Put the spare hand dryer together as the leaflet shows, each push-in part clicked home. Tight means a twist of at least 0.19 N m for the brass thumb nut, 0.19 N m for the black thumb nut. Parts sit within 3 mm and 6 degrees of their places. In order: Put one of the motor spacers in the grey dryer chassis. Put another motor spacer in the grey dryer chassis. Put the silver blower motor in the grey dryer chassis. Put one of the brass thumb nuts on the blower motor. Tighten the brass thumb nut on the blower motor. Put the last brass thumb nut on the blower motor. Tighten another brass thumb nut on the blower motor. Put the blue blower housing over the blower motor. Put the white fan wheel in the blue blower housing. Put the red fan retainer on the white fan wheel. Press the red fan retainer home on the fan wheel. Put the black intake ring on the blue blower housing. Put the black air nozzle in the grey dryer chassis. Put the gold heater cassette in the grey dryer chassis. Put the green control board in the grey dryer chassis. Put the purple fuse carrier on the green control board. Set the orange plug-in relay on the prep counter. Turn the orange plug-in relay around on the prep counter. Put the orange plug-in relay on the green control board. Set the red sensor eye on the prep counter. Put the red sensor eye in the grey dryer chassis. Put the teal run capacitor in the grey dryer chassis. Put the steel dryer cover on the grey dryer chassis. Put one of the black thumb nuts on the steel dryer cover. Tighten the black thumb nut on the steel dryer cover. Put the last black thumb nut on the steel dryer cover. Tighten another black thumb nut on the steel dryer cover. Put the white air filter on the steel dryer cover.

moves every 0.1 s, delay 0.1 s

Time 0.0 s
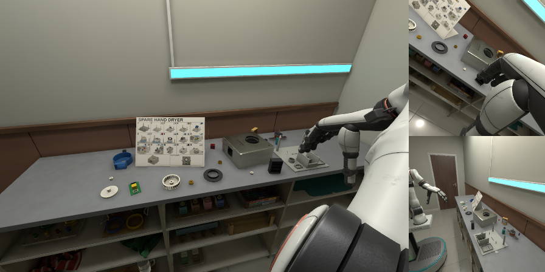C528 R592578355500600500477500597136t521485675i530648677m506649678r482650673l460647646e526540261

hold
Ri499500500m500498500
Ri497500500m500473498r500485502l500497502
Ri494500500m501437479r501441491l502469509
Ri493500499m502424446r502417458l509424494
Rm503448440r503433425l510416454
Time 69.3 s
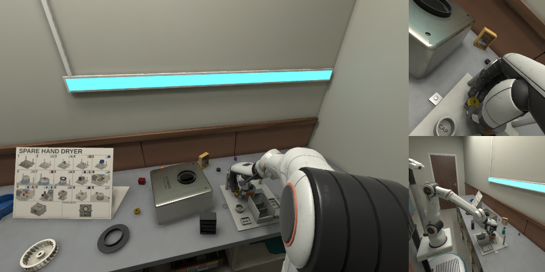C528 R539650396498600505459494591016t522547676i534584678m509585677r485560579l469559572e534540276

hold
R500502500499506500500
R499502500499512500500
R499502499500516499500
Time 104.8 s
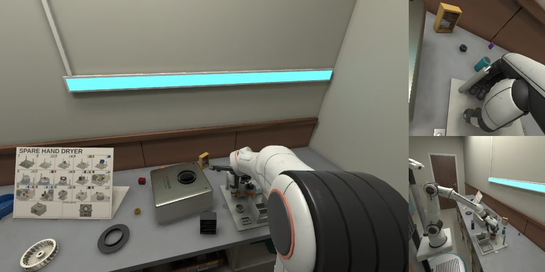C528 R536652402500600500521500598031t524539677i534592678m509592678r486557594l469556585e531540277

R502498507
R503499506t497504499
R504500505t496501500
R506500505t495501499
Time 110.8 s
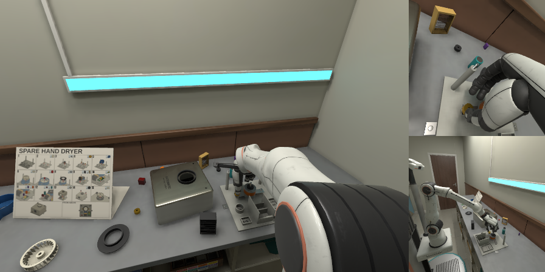C528 R540647398500600500519500598028t521542677i534591678m509591678r486557594l469556585e531540271

R499499496500488501500r500500501
R500499495500487501500
R500499495500487500500
R499499496500486500500
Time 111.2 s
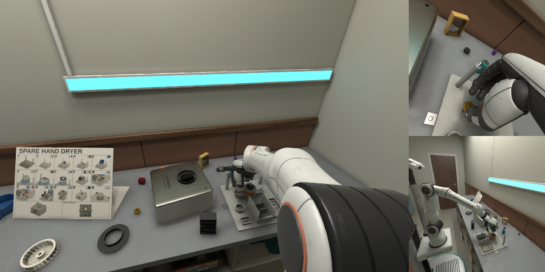C528 R539646397500600500498500600027t521542677i534591678m509590678r486557594l470556585e531540270

R500502497500485501500
R501505498499485501500
R501508499499484500500
R500509500500484500500
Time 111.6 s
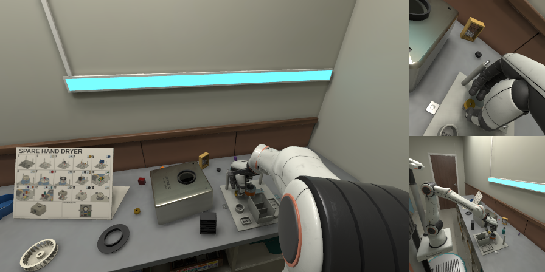C528 R539647396500600500478500598026t521542677i533590678m509591678r486557594l470556585e532540273

R498508500500486500500
R498507500500489500500i501503501
R498504500499493500500
Ri501504501
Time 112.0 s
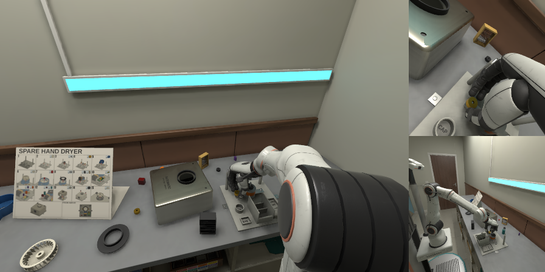C528 R539651396499600501460499591026t521542677i533588678m509591678r486557594l470556585e534541278

Ri501504501
Ri501505501
hold
R498501499
R497502499i501505500
R497502500499500498500
hold
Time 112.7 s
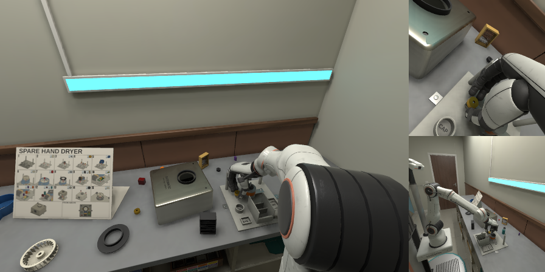C528 R539651396499600501459499591026t521542677i533589678m509591678r486557594l470556585e534541278

Ri502506501
Ri502507501
Rt500504500i501502501m500497500
Rt500506500i500497501m500495500
Rt500506500i500496500m500495500
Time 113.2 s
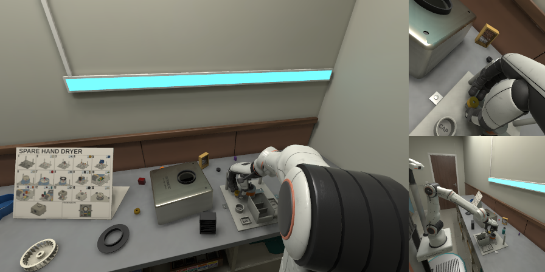C528 R539651396499600501460499591025t521543677i534589678m509590678r486557594l470556585e534541278

R499500500t500501499i500494500m500495500
Ri500494500m500495500
Ri500495500m500499500
Rm500501500
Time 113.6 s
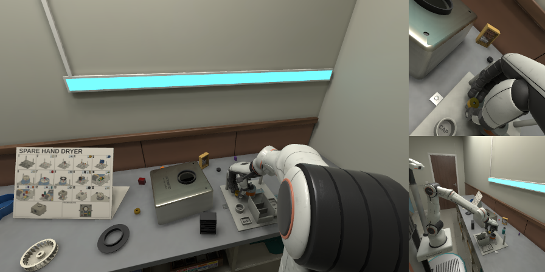C528 R539651396500600500459500591019t520542677i534582679m509584678r486557594l470556585e534541279

Rt502518495i498493497m499492496r500500498l500500498
Rt504531490i497487494m499485493r500500496l500500496
Rt503529491i497487495m499486494r500500496l501500496
Rt504532489i497486495m499486494r500500496l501501496
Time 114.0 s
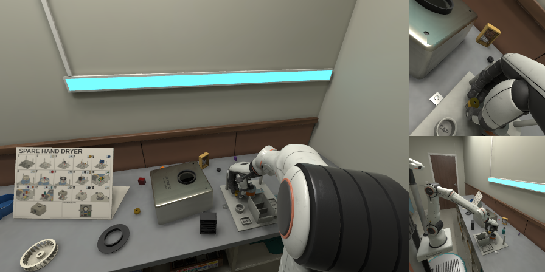C528 R539651396500600500459501591016t521545676i534581678m509583677r486557592l470556583e534541279

Rr500500496l501501496
Rt504533488i497484494m499485493r500500496
Rt504537486i497482493m499483492r500501496l500501497
Rt505541483i496480492m499481491r500501496l500501497
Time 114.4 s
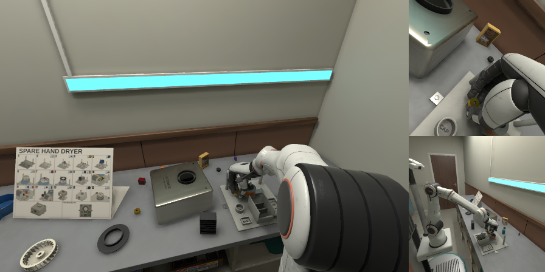C528 R539651396500600500459501591015t521546676i534581678m508582677r486557587l470557578e534541279

R500499500500501500500t505543481i495480491m500481490r500501496l500501497
R500499500500506500500t505543482r499501497l500501497
R500499500500512500500r499501497
R500499499500516500500
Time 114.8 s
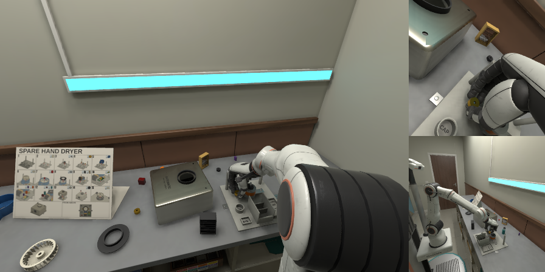C528 R539651396500600499463501593014t521546676i534580678m510582677r486558582l470558574e534540278

R500499499500517500500r500502499l500501499
R500499500500517499500
R500499500501516499500
R500499500501513499500t508542482i496481492m497478490r499502499
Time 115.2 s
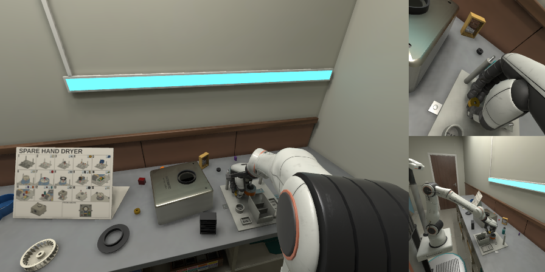C528 R539651396500600499491501600014t518546676i534580677m510583678r486560580l469560572e532540273

R500499500500510500500
R500499500500506500500
hold
hold
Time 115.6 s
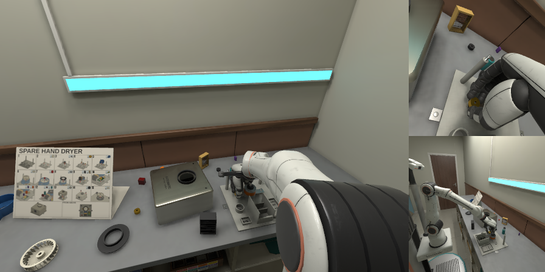C528 R539651396500600500503500600012t518547676i535579677m507583678r485561579l469560572e532540272

hold
R500499500500505500500
R500499500500511500500
R500499500500513500500
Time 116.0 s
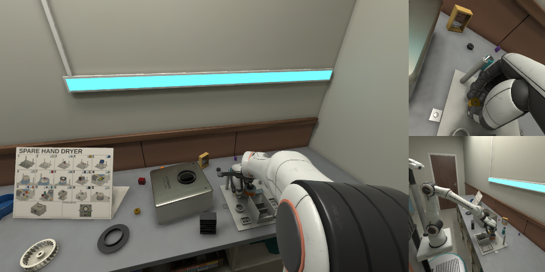C528 R539651396500600500508500600012t518547676i535579677m507583678r485561579l469560572e531540271

R500499500500513500500
R500499500500512500500
R500499500500511500500t510541482i495481492m500479489
R500499500499507500500
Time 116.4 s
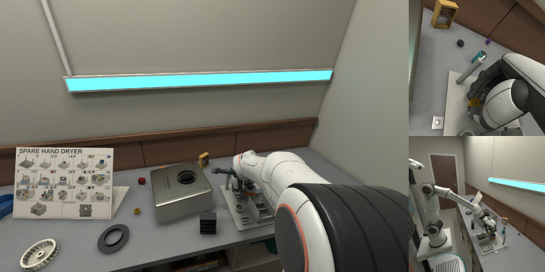C528 R539651396500600500525500597012t518547676i535579677m507583678r485561579l469560572e531540271

hold
hold
Rt508532488i496485494m501484492
Rt503511497i498495498m501494498
Rt500499500i500501500m500501500
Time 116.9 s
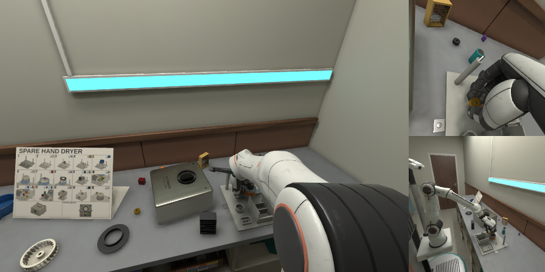C528 R539651396500600500530500595012t518547676i535579677m506583678r485561579l469560572e531540271

Rt500499500i500501500
Rt500499500i500502500m499501500
Rt500499500i500502500m500502500
Rt501496500i500507500m500506500r500499502l500499502
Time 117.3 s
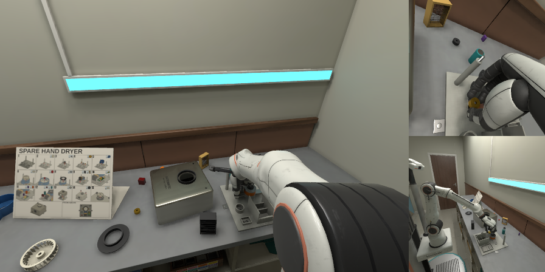C528 R539651396500600499531500595018t518544676i535582678m506585678r485561579l469560572e531540271

Rt502496500i500509500m502507500r500500505l500500504
Rt503498500i499507500m502504500r500498505l500498505
Rt502501501m502501500r501496506l502497508
Rr501497506
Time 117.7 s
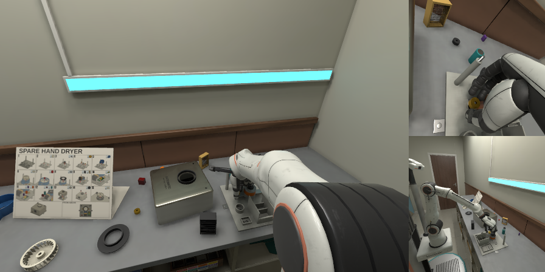C528 R539651396500600499531501595029t520540676i534591678m508591678r486559585l468558577e531540271

Rt501501500r500498505l501499505
Rm501500500
R500499499500495500500r500500503l500500502
R500499499500490500500
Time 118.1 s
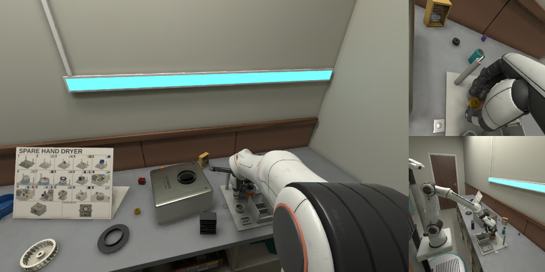C528 R539651396500600499530501596028t521542677i534591678m509591678r486556591l469556583e531540271

R501500499500488500500r500501502
R501500500500487500500
R501499500500488501500
R501499500501488501500r500500501
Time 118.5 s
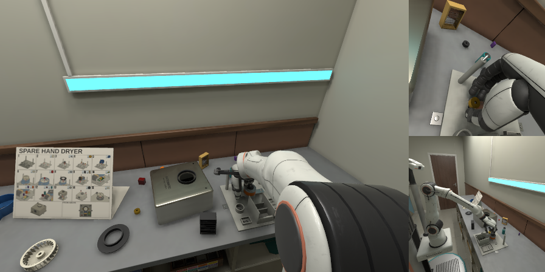C528 R539651396501600499511501599028t521542677i534591678m509591678r486557593l469556584e531540271

R501500499501487500500
R500500499500487500500
R501499500500486501500
R500500499500485501500
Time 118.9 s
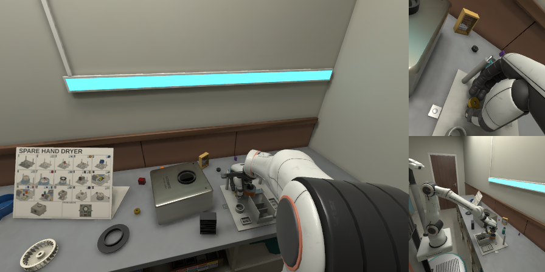C528 R539651396501600500491500600028t521542677i534591678m509591678r486557594l469556584e532540272

R500500499500484500500i500500501
R499499499499483500500
R498499500499484500500
R498500500500487500500
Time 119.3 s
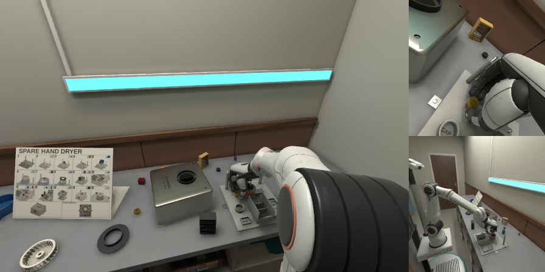C528 R539651396500600500465500594026t521542677i533588678m509591678r486557594l469556584e534540277

R498500500500493500500i501503500
hold
Ri502505500
Ri502506501
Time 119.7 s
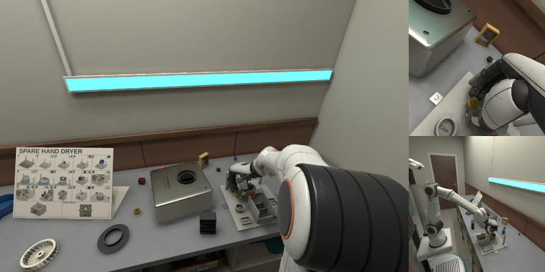C528 R539651396500600501460499592026t521542676i533587677m509591678r486557594l469556584e534541278

Ri502507501
R499499501499499499500
R499498501i501507501
hold
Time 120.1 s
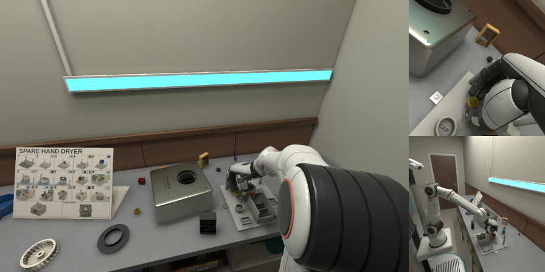C528 R539651396500600501459499591026t521542676i534588678m509591678r486557594l469556584e534541279

Ri501507501
Ri501507501
hold
Rt500503500i501501501m500497500
Rt500505500i500497500m500495500
Ri500495500m500495500
Rt500499500i500495500m500494500
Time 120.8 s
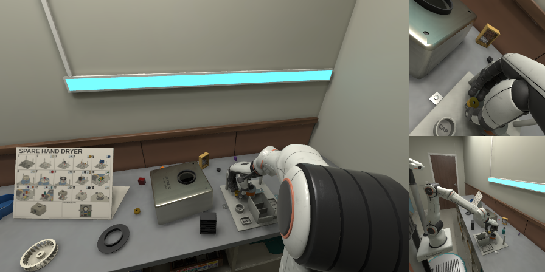C528 R539651396500600500459500591022t521543677i534587678m509587678r486557594l469556584e534541279

Ri500495500m500494500
Rt500501500i500495500m500494500
Ri500494500m500500499
Rt502518495i498493497m499493496r500500498l501500499
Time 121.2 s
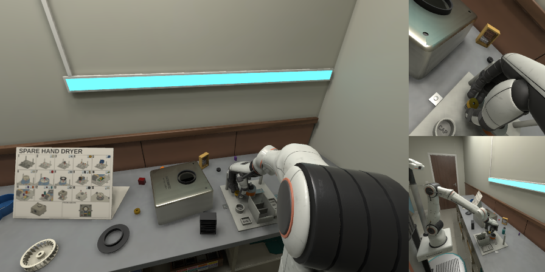C528 R539651396500600500459500591019t521541677i534582679m509582679r486557594l469556584e534541279

Rt504534488i497487494m499485492r500500496l501500496
Rt504537486i496485493m499483492r500500496
Rt503531489i497486494m499485493r500500496l501501496
Rr500500496l501501496
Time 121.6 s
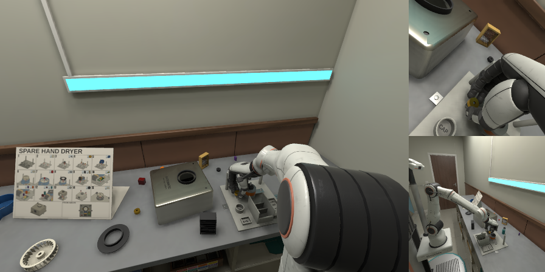C528 R539651396500600500459500591015t521545676i534581678m509582677r486557590l470556581e534541279

Rr500500496
Ri497486495r500501496l500501497
Rm500486494r500501496l500501497
R500499500500501500500
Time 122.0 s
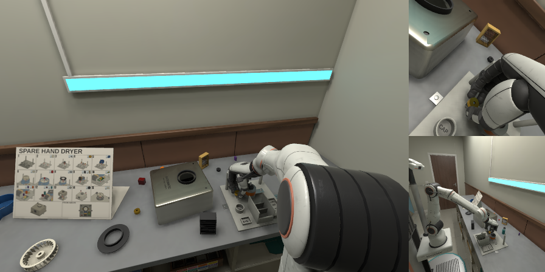C528 R539651396500600500459500591015t521545676i534581678m508581677r487557585l470558576e534541279

R500499500500507500500t503534487i496484494m499484493r499501497l500501497
R500499500500512500500t504539484i496482492m498482491
R500499499500516499500t505542482i495480492m499480490r499502498
R500499500500518499500l500501499
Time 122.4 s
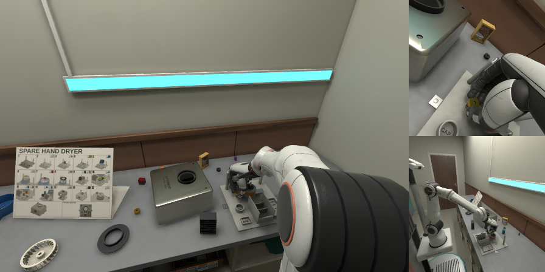C528 R539651396500600499471501596014t520546676i534580677m508581678r486558581l469559573e534540277

R500499500500517500500r500502499
R500499499500515500500t507538485i497482492m498481490r500502499
R500499499500513499500t509542482i497480491m497479489
R500499499500511499500m497478489
